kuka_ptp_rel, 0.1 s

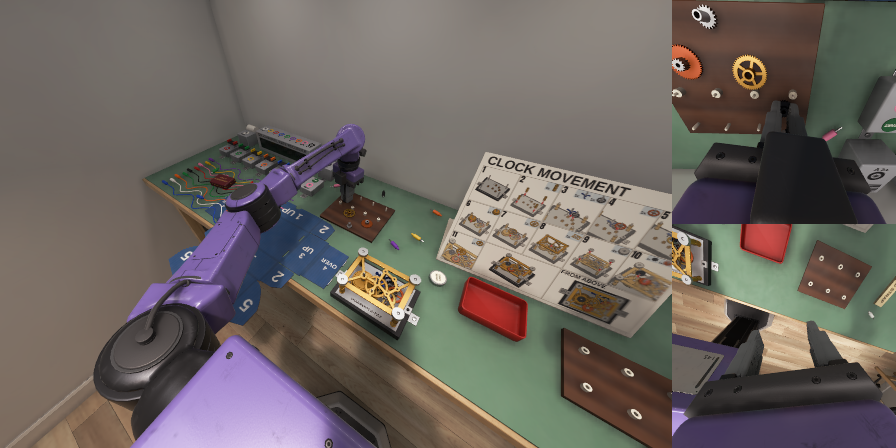R joints 152 57 69 108 75 143 -31, 370 -246 315, 0 0 -100, 46 -89 0, 62. L joints 82 33 109 48 -65 -119 -139, 658 336 30, 0 0 -100, 21 98 0, 12. Torso joints 670. Base. Head 32 46. Camera 118 43 536, 58 37 -72, 53 -85 0

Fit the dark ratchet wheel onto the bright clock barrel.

L: PTP_REL {A1 0.83, A2 0.64, A3 -0.28, A4 1.34, A5 1.43, A6 -1.40, A7 1.56}
L: GRIP(0.0)
